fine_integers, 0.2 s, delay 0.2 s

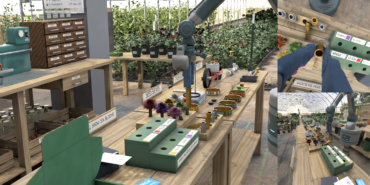R 526 -55 260, -1 0 -100, 37 93 -1, 23. Base. Camera 642 1566 613, 6 -97 -23, -100 -6 -3
52644,-5517,25991,-5930,-30751,101,2279,0,0,0

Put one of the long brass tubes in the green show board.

60171,1336,25889,-5935,-30797,-8,1497,6,12,1
